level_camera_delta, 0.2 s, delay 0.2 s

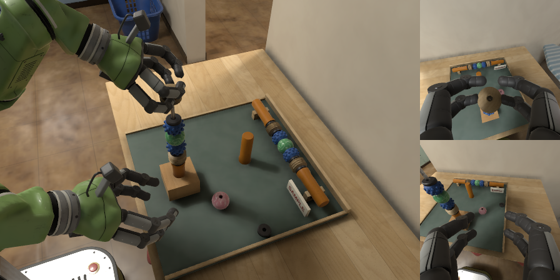R -88 503 284, 68 60 42, 52 0 -85, 53, tips 18 -34 146, 18 34 147, -18 34 147, -18 -34 147. L -51 399 467, 79 60 8, 10 0 -100, 17, tips 18 19 128, 18 -13 127, -18 -26 130, -18 26 130. Base. Camera 731, 1 76 65, 100 -1 0

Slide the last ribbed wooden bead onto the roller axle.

R500500500500500500501t500500500i500500500m500500500r500500500 L500507500500500500499t500500500i500500500m500509497r500491497
